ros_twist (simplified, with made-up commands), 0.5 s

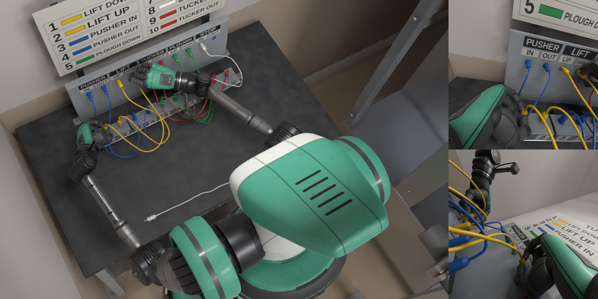R 671 78 150, 76 50 -42, -4 68 73, 2, tips 20 34 107, 19 57 108, 6 45 63, -10 43 56, -22 42 51. L 592 221 65, 19 -72 -67, -97 -26 -1, 2, tips 18 -34 107, 19 -58 108, 6 -45 63, -10 -43 55, -22 -42 51. Base. Camera -141 326 1492, 31 -26 -91, -51 -86 7

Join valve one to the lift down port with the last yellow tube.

right_twist: {linear: {x: -0.003, y: 0.002, z: -0.002}, angular: {x: -0.01, y: 0.12, z: 0.13}}
right_gripper: {position: 0.004}
right_thumb: {thumb_x: -0.006, thumb_y: -0.045, thumb_z: 0.026}
right_index: {index_x: -0.008, index_y: 0.046, index_z: 0.026}
right_middle: {middle_x: 0.000, middle_y: -0.002, middle_z: 0.022}
right_ring: {ring_x: 0.001, ring_y: -0.005, ring_z: 0.017}
right_little: {little_x: 0.000, little_y: -0.004, little_z: 0.014}
left_twist: {linear: {x: -0.001, y: 0.001, z: 0.000}, angular: {x: 0.00, y: 0.00, z: 0.00}}
left_gripper: {position: 0.004}
left_thumb: {thumb_x: -0.004, thumb_y: 0.046, thumb_z: 0.026}
left_index: {index_x: -0.008, index_y: -0.046, index_z: 0.024}
left_middle: {middle_x: 0.000, middle_y: 0.003, middle_z: 0.014}
left_ring: {ring_x: 0.000, ring_y: 0.005, ring_z: 0.017}
left_little: {little_x: 0.002, little_y: 0.005, little_z: 0.013}
cmd_vel: {linear: {x: 0.000, y: 0.000}, angular: {z: 0.000}}
